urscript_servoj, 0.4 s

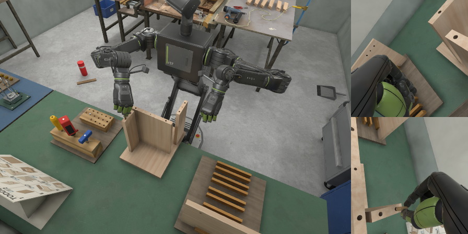R joints 89 23 -61 89 64 -85 9, 567 -44 1124, 21 -18 -96, 69 72 2, 0, tips 15 38 125, 16 55 126, 6 45 63, -10 43 56, -22 42 51. L joints 109 76 -85 131 79 -82 44, 404 280 1088, 1 9 -100, -98 17 0, 0, tips 21 -44 81, 18 -47 124, 6 -43 74, -9 -40 66, -22 -39 60. Torso joints 415. Base. Camera 990 355 1778, -60 -23 -77, -42 91 6
servoj([1.5532, 0.3949, -1.0733, 1.5586, 1.1206, -1.4811, 0.1631]) # right
rq_move(255) # right
set_thumb([0.015, 0.038, 0.125]) # right
set_index([0.016, 0.055, 0.126]) # right
set_middle([0.006, 0.045, 0.063]) # right
set_ring([-0.010, 0.043, 0.056]) # right
set_little([-0.022, 0.042, 0.051]) # right
servoj([1.9056, 1.3215, -1.4914, 2.2837, 1.3795, -1.4273, 0.7729]) # left
rq_move(255) # left
set_thumb([0.021, -0.044, 0.081]) # left
set_index([0.018, -0.047, 0.124]) # left
set_middle([0.006, -0.043, 0.074]) # left
set_ring([-0.009, -0.040, 0.066]) # left
set_little([-0.022, -0.039, 0.060]) # left
set_torso([0.415])
set_base([0.000, 0.000, 0.0000])

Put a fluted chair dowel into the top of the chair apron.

servoj([1.5481, 0.3952, -1.0755, 1.5608, 1.1159, -1.4765, 0.1643]) # right
rq_move(254) # right
set_thumb([0.017, 0.048, 0.121]) # right
set_index([0.018, 0.045, 0.122]) # right
set_middle([0.006, 0.044, 0.063]) # right
set_index([0.018, -0.048, 0.125]) # left
set_middle([0.007, -0.044, 0.074]) # left
